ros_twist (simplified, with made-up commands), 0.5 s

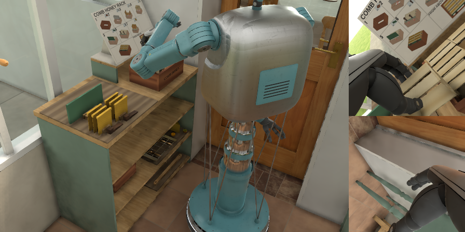R 60 -292 609, -85 -6 -52, 23 -93 -27, 96, tips 15 -12 123, 21 106 124, 4 106 125. L 481 276 1046, 0 6 -100, -82 -57 -4, 42, tips 15 -17 124, 23 -74 125, 6 -74 125. Base. Camera -1067 863 1822, 74 -35 -58, -41 -91 3

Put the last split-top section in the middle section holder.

right_twist: {linear: {x: 0.000, y: 0.000, z: 0.000}, angular: {x: 0.00, y: 0.00, z: 0.00}}
right_gripper: {position: 0.096}
right_thumb: {thumb_x: 0.000, thumb_y: 0.000, thumb_z: 0.000}
right_index: {index_x: 0.000, index_y: 0.000, index_z: 0.000}
right_middle: {middle_x: 0.000, middle_y: 0.000, middle_z: 0.000}
left_twist: {linear: {x: 0.187, y: -0.148, z: 0.009}, angular: {x: 0.10, y: -0.03, z: 0.00}}
left_gripper: {position: 0.027}
left_thumb: {thumb_x: 0.000, thumb_y: 0.000, thumb_z: 0.000}
left_index: {index_x: 0.000, index_y: 0.000, index_z: 0.000}
left_middle: {middle_x: 0.000, middle_y: 0.000, middle_z: 0.000}
cmd_vel: {linear: {x: 0.000, y: 0.000}, angular: {z: 0.000}}
